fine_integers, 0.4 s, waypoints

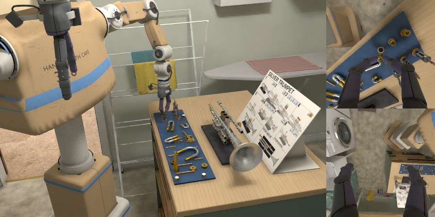R 296 -258 569, 0 0 -100, -57 82 0, 126, tips 0 -74 146, 0 74 147. L 104 561 62, 0 1 -100, 3 100 1, 7, tips 0 12 145, 0 -12 146. Base. Camera 728 -716 784, -40 80 -44, 91 42 -6
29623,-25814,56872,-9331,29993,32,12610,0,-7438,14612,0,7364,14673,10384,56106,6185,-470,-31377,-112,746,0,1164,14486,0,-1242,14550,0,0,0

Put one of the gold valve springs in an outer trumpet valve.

29675,-25841,56858,-9329,29989,57,12610,0,-7436,14613,0,7360,14675,18041,54433,11173,-1079,-31366,-102,0,0,377,14190,0,55,14051,11,-7,0
